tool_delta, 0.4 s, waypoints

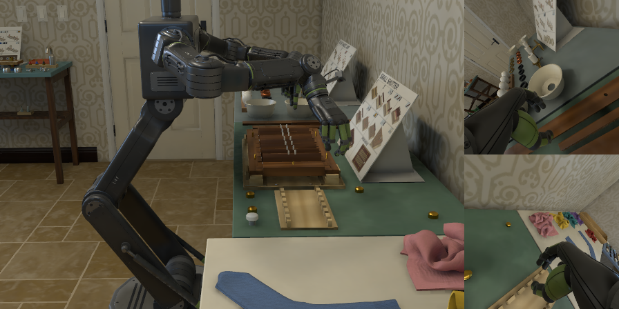R 258 437 1431, 0 100 0, 50 0 -87, 32, tips 15 24 124, 24 70 125, 6 70 125, -10 40 67, -21 39 59. L 250 519 2334, 0 100 2, -1 2 -100, 45, tips 15 -17 124, 23 -76 125, 6 -77 125, -10 -40 66, -21 -39 60. Base. Camera 588, -1 30 95, 100 2 0

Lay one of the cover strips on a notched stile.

R500500500500500500501t500500500i500500500m500500500r500500500l499500500 L500495562500500500501t500500500i500499500m500499500r500500500l500500500 B500500500
